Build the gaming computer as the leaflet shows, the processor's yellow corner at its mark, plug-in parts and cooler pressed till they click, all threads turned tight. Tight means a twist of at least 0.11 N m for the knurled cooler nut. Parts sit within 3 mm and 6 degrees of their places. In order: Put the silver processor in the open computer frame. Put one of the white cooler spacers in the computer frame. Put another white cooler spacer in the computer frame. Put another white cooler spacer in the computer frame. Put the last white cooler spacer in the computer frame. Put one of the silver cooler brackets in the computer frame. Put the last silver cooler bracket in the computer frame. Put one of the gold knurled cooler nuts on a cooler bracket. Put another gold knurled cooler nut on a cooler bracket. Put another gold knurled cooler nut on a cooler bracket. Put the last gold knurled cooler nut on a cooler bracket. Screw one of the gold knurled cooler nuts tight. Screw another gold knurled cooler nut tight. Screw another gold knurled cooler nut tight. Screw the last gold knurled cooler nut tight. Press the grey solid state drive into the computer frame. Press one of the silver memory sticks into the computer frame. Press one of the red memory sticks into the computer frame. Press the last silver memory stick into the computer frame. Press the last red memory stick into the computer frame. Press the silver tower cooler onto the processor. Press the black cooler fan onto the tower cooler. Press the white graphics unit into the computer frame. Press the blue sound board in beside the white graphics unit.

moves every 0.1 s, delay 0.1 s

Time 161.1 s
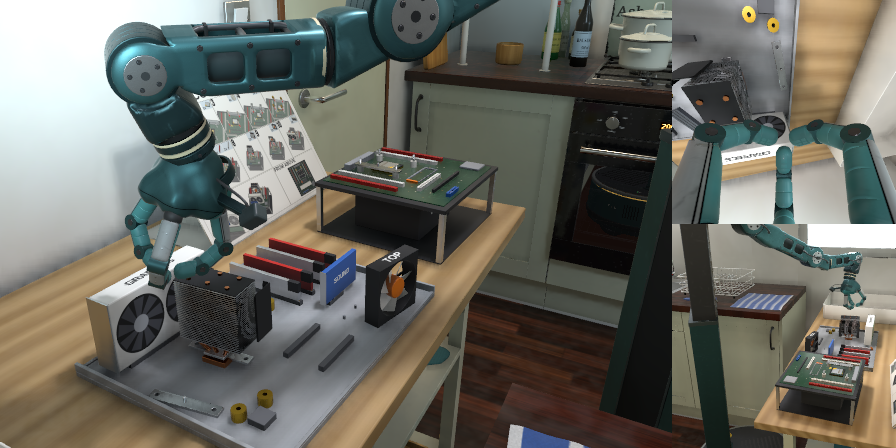C524 R448581397469595494419470449015t500483636i513508636m487508636e514512413

R499501497505483502500
R499501497504483502500
R500501497504484502500
R500502497505484501500
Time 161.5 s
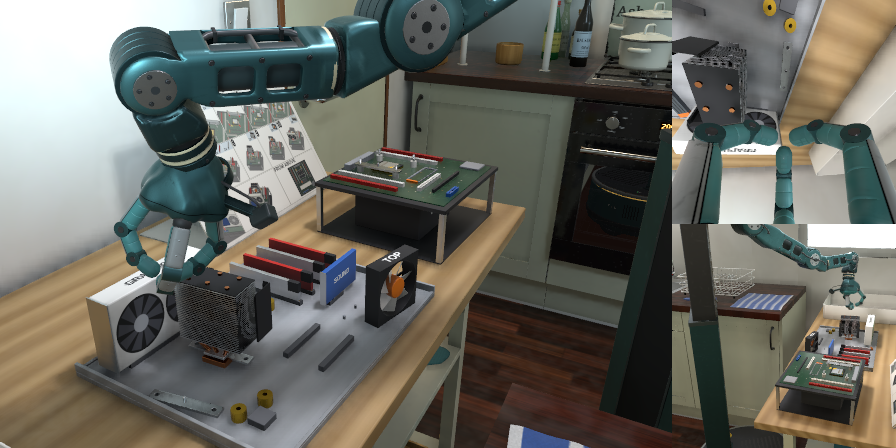C524 R448582395468595492435472429015t500483636i513508636m487508636e516514411

R500502497505484502500
R500502496505484502500
R501503496505484501500
R500502497505483501500
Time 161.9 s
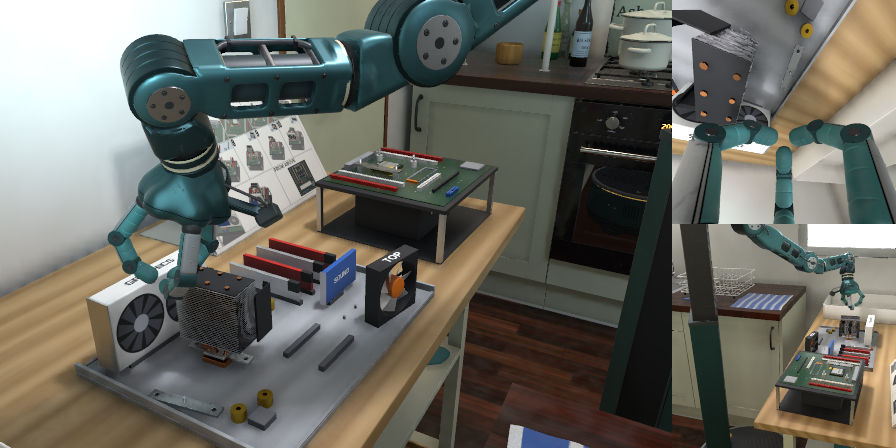C524 R448583394468594491454477415015t500483636i513508636m487508636e519518410

R500503498505484502500
R500503497505484502500
R500502496505484501500
R501503497505484501500
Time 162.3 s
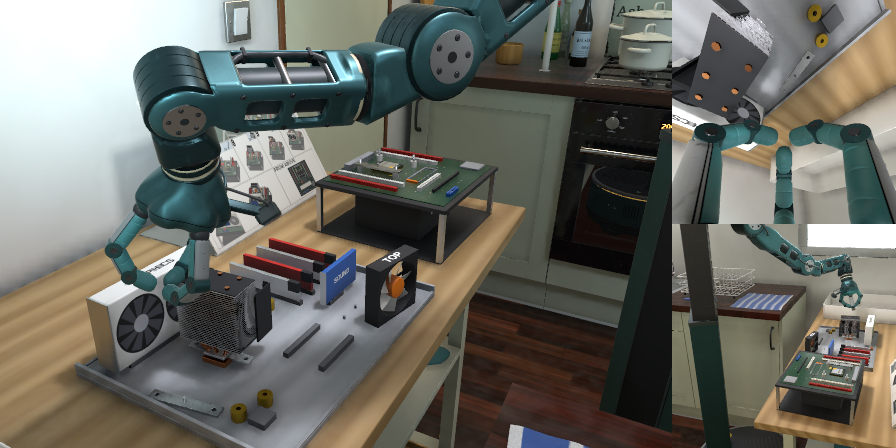C524 R448584392469594491476483404015t500483636i513508636m487508636e522521409

R501503498505483501500
R501503498505483501500
R501503497505484501500
R501504497505484501500
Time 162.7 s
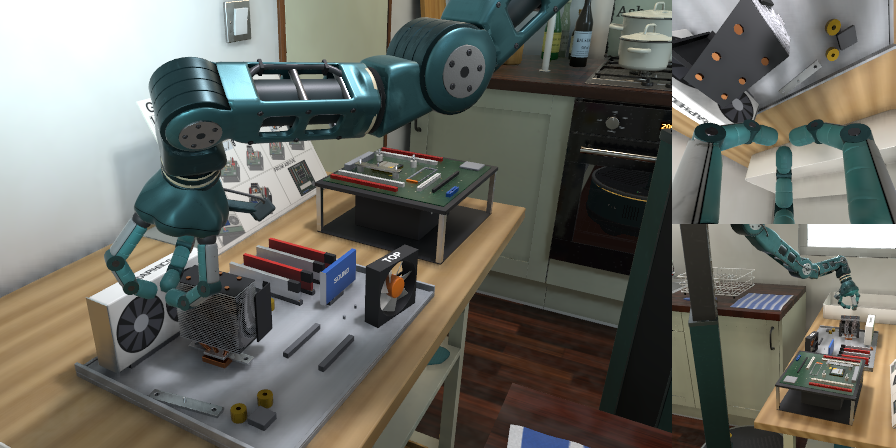C524 R449585391470595490500490401015t500483636i513508636m487508636e525525409

R501504497505484501500
R500504497504483501500
R501504498504483501500
R501504499505484501500
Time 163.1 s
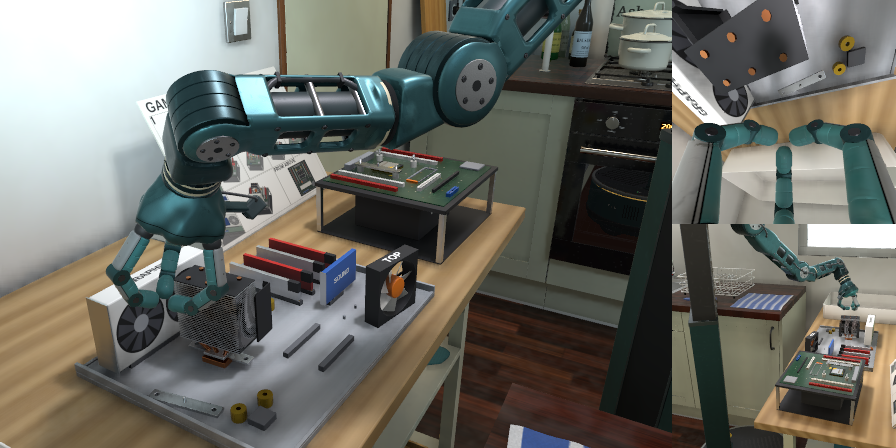C524 R449587390472595490524497403015t500483636i513508636m487508636e528528409

R501504498505484500500
R501504498505484500500
R501504498504484500500
R501505498504483500500
